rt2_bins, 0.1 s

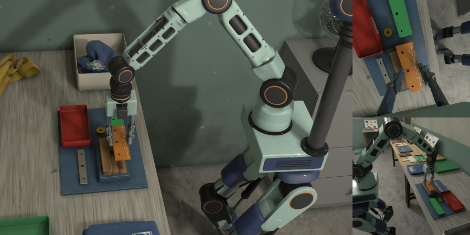R 531 -14 107, 0 -1 -100, -100 -6 0, 49. Base. Camera 627 1343 1365, -15 -75 -65, -99 13 8

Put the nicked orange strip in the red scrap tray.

0 140 114 129 128 128 128 183 128 128 128
